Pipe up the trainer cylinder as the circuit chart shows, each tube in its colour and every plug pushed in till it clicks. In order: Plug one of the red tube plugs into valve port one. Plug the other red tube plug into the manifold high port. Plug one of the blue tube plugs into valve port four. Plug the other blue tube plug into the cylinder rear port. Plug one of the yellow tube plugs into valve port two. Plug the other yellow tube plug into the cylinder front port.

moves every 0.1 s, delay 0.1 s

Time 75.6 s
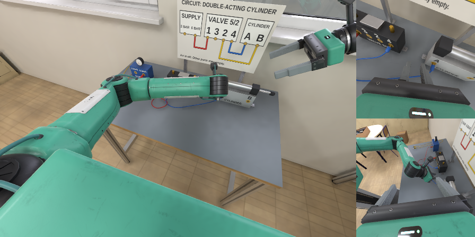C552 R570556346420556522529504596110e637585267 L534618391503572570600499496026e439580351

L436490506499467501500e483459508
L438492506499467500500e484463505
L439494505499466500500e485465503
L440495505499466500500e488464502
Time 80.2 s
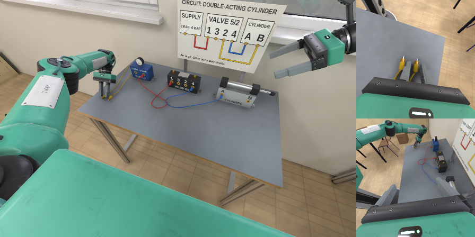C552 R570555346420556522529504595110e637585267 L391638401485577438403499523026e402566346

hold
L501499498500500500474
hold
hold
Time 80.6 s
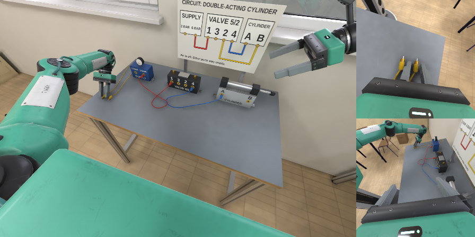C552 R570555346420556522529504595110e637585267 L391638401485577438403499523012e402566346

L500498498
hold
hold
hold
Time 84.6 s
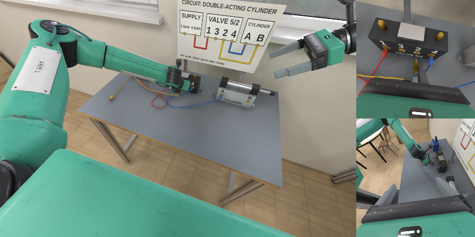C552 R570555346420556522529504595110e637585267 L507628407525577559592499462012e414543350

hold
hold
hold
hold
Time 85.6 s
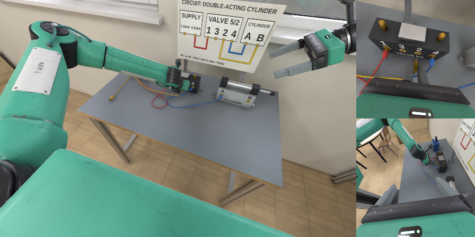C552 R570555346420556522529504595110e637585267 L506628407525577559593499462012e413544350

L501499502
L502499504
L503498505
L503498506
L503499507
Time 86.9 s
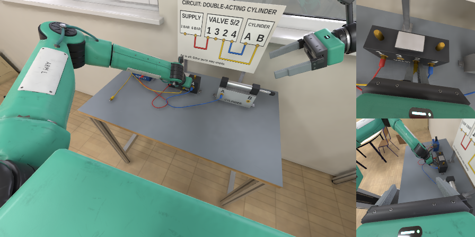C552 R571555346420556522529504596110e637585268 L509628413524578558592499462012e418544352

hold
L501499504
L500499501
L499499499
L499499498
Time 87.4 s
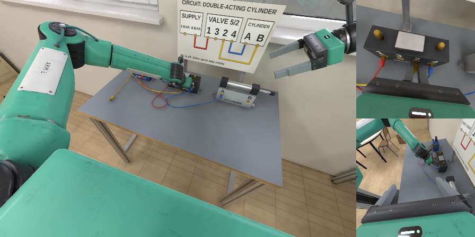C552 R571555346420556522529504595110e637585267 L509628413524577558593499462012e417544352

hold
hold
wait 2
L499499497
hold
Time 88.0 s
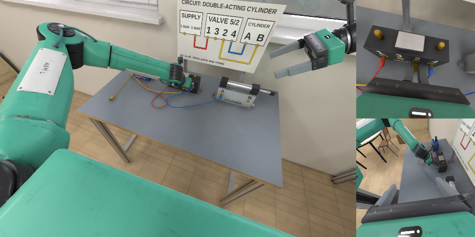C552 R570555346420556522529504595110e637585267 L509628412525577559592499462012e416545351

hold
L498499497500500500514
hold
hold
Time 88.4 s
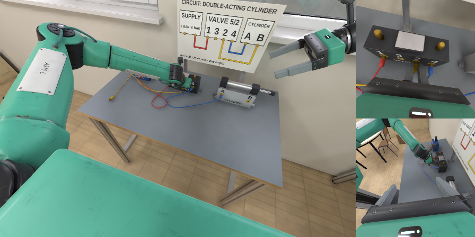C552 R570555346420556522529504595110e637585267 L508628412525577559593499462025e416545351

L500498499
Le505497501
hold
hold
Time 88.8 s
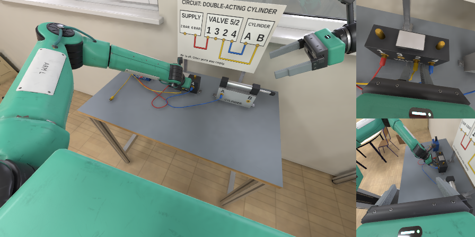C552 R570555346420556522529504595110e637585267 L508628412525577559593499462026e416544351

hold
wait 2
L500499500
hold
hold
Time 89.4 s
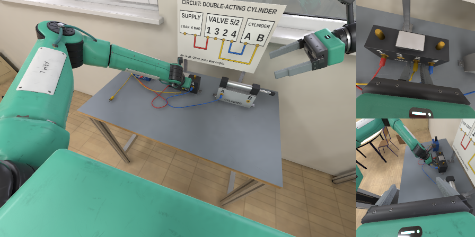C552 R570555346420556522529504595110e637585267 L508628412525577559593499462026e417544351

hold
L496490493
L492480486
L485471478501501500500
L479468473e471482488
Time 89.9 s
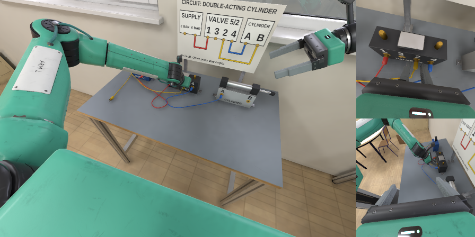C552 R570555346420556522529504596110e637585267 L506623408525577559592499462026e411540349

L473469469501501500500e465482484
L470473467502501499500e461487481
L467478466502501499500e460495479
L465480467502501499500e458497476
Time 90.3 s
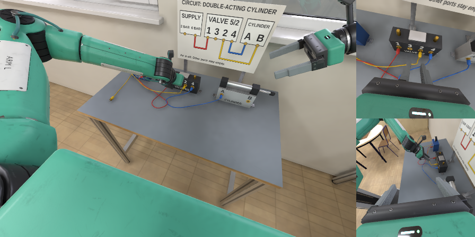C552 R570555346420556522529504596110e637585267 L495611396527575561592499460026e394535341

L464482467501502500500e457499473
L463484466501502500500
L463486466502501500500e455516467
L463487467502501499500
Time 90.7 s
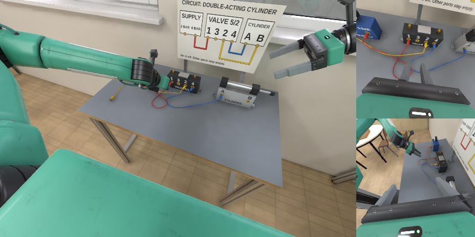C552 R571555346420556522529504596110e637585267 L480604382529573562591500458026e375537328

L466487470
L470487472501501500500
L476489477501501500500
L482491482
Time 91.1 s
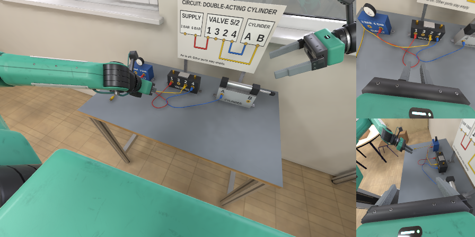C552 R571555346420556522529504596110e638585267 L468600371530572563590500457026e363542316

L488493488
L493495492
L497497496
L499498498501500500500
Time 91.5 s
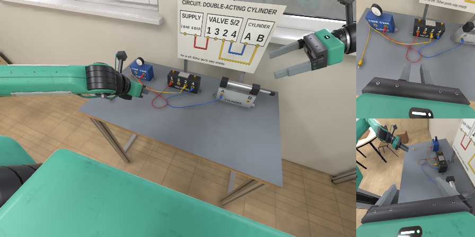C552 R571555346420556522529504596110e637585267 L462597366531571563590500456026e356546308

hold
L500499499500500500500
hold
L500499499
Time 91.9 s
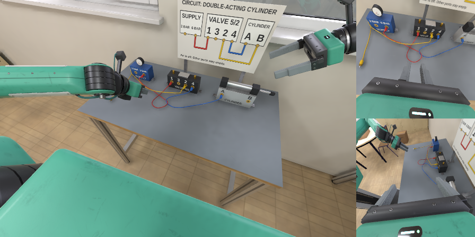C552 R571555346420556522529504596110e637585267 L462597366531571563590500456026e356546307

L499500499500499500500
L493501504500493500500
L486503510500486500500
L479504515500478500500e510493513
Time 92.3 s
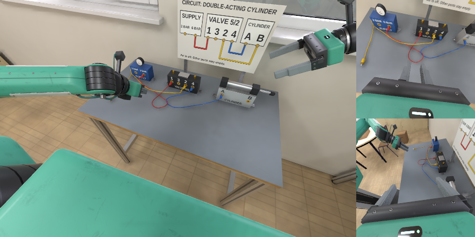C552 R571555346420556522529504595110e637585267 L459598368524571566594500465026e357546308

L475505517500472500500e515490519
L474505518500469501500
L474505517500468501500
L474505516501468500500
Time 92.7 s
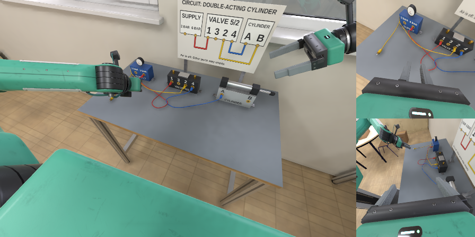C552 R571555346420556522529504595110e637585267 L448600376495572570600500507026e363543316

L474505515501468500500e522492524
L475505514500468501500e524491525
L477504513500468501500e524492524
L478504511500468500500
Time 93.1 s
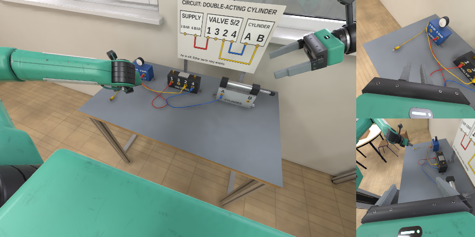C552 R571555346420556522529504595110e637585267 L439603382468571562589500546026e369541323

L478504511500468500500
L478505510500468500500
L479505510500468500500
L480505509500468500500e519502516
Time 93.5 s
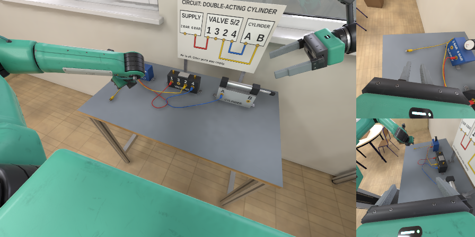C552 R571555346420556522529504595110e637585267 L430605386444572541559500581026e376540330

L481505509500469500500e519501515
L481506509500469500500
L482507508500469500500
L482507508500468500500
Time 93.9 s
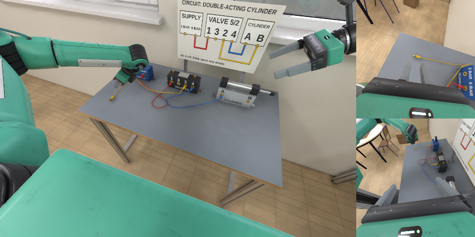C552 R571556346420556522529504595110e637585267 L421608391431572507511500599026e385543337

L483508508500468500500e517507512
L483509509500469500500e521499513
L484509508500469501500
L485509508501469501500
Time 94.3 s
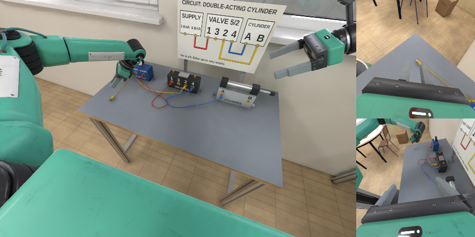C552 R571555346420556522529504595110e637585267 L414612395435572475465501594026e392544341

L485512508501469500500
L485515508501469500500
L486517506500469500500e522513511
L489519505501472500500e522513511
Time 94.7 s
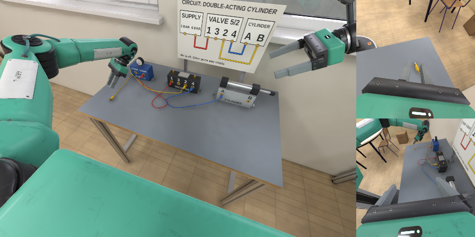C552 R570555346420556522529504595110e637585267 L408618398450572452431500572026e396549344

L492518503501475500500
L494517500501480500500
L496514498501484500500
L498512497501490500500
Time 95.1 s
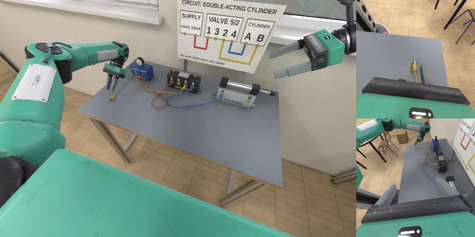C552 R570556346420556522529504595110e637585266 L405626400471572438410500543026e403557347

L499509497500496500500
L500504498500499500500
hold
L500499498
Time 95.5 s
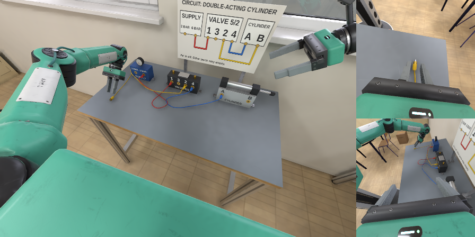C552 R570556346420556522529504595110e637585267 L404629399473572436408500539026e403559347

hold
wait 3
L501498498
L502498498
hold
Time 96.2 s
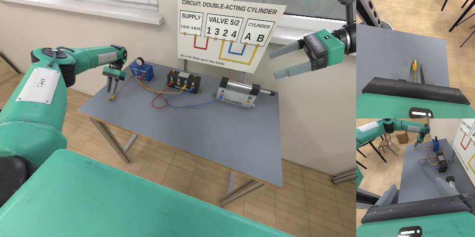C552 R570556346420556522529504595110e637585267 L405629399473572436408500539026e403559347

hold
hold
L498507495
L497515492500499500500
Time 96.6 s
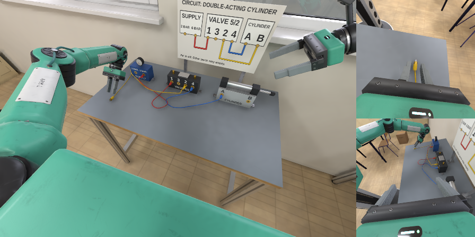C552 R570556346420556522529504595110e637585267 L405629399473572436408500539026e403559347

L497518493
L499515496
L500510497
L500506498501500501500
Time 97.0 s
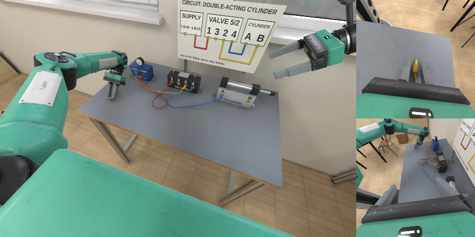C552 R570556346420556522529504595110e637585267 L404637397474572436408500538026e403563347

L500502498
hold
hold
L500498499500500500474
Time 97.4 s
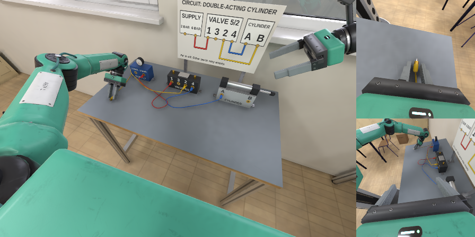C552 R570555346420556522529504595110e637585267 L404638397473573437408499538026e403563347

hold
L501499498
L501499498
hold
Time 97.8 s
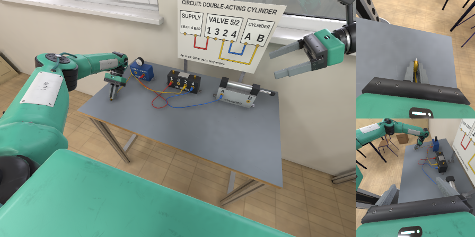C552 R570555346420556522529504595110e637585267 L404638397473572436408499538012e403563347

hold
L504488497500503500500
L510477496500507500500
L524470493500514500500e498473500
Re498502503 L537470489500519500500e507463503
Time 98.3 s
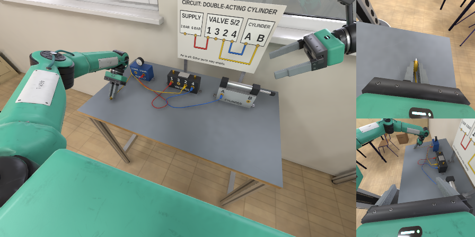C552 R570555346420556522529504596110e638585267 L407632396469573439410499544011e400556346

L546474486500523500500e514462505
L550479486500525500500
L551485486499526500500
L552488487499527499500
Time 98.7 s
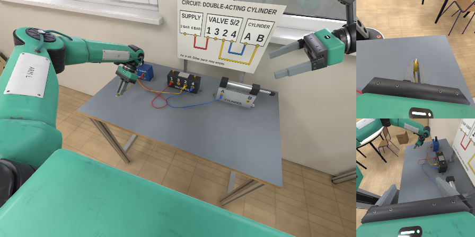C552 R570556346420556522529504596110e637585267 L425623391450573453431499572011e405544348

L553490487500528499500
L554491488500529500500
L554493488500529500500
L555495489500529500500
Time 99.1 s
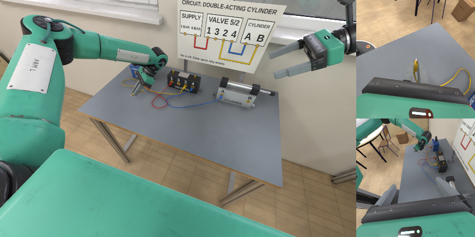C552 R570556346420556522529504596110e637585267 L448619386435572477466499594011e417539351

L555496489500530500500e539490506
L556497490499531499500e541490505
L556497490499531499500
L556497490500531499500
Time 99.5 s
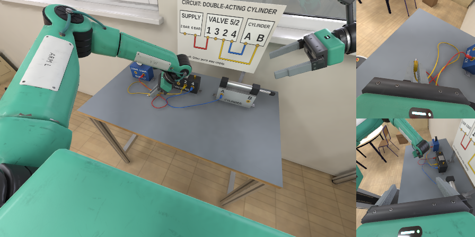C552 R570556346420556522529504596110e637585267 L471618382431572506509500600011e432534352

L557499490500531500500
L557499491500531500500
L558500491500531499500
L559500491500531499500e537496496
